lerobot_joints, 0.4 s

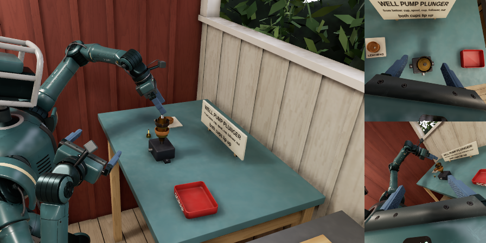R joints 32 46 27 142 -68 73 27, 297 -172 273, 41 91 -7, 83 -40 -38, 110. L joints 138 40 -113 99 -78 74 49, 527 180 217, 54 -5 -84, -11 -99 -1, 85. Torso joints 248. Base. Camera 338 -958 748, 21 86 -46, 98 -21 5
{"right_j1.pos": 32.2, "right_j2.pos": 45.6, "right_j3.pos": 26.6, "right_j4.pos": 141.6, "right_j5.pos": -67.7, "right_j6.pos": 72.8, "right_j7.pos": 27.2, "right_grip.pos": 100, "left_j1.pos": 138.0, "left_j2.pos": 40.4, "left_j3.pos": -113.0, "left_j4.pos": 98.6, "left_j5.pos": -78.3, "left_j6.pos": 73.6, "left_j7.pos": 48.6, "left_grip.pos": 78, "t1.pos": 248.2, "forward.pos": 0.0, "left.pos": 0.0, "turn_left.pos": 0.0}

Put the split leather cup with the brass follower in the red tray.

{"right_j1.pos": 32.3, "right_j2.pos": 45.6, "right_j3.pos": 26.6, "right_j4.pos": 141.5, "right_j5.pos": -67.7, "right_j6.pos": 72.8, "right_j7.pos": 27.2, "right_grip.pos": 100, "left_j1.pos": 137.5, "left_j2.pos": 40.8, "left_j3.pos": -113.4, "left_j4.pos": 100.7, "left_j5.pos": -80.5, "left_j6.pos": 71.5, "left_j7.pos": 50.8, "left_grip.pos": 78, "t1.pos": 248.2, "forward.pos": 0.0, "left.pos": 0.0, "turn_left.pos": 0.0}
